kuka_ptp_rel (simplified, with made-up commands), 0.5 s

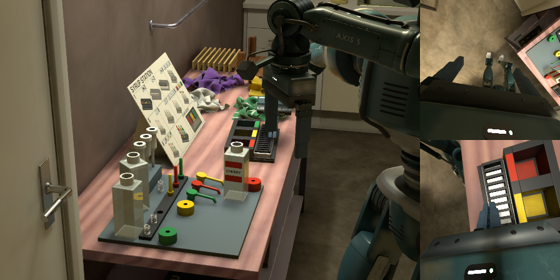R joints -22 70 -44 11 -11 93 -158, 53 -683 46, 26 50 -83, 88 -47 -1, 3. L joints 126 44 -104 98 117 -98 53, 436 203 438, 0 0 -100, 0 -100 0, 110. Torso joints 463. Base. Camera 909 1178 884, -30 -87 -39, -95 33 0

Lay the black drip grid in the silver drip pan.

R: PTP_REL {A1 -0.04, A2 0.02, A3 0.02, A4 0.03, A5 0.05, A6 -0.04, A7 -0.08}
R: GRIP(13.7)
L: PTP_REL {A1 -0.03, A2 -0.06, A3 -0.01, A4 -0.11, A5 0.00, A6 -0.01, A7 -0.05}
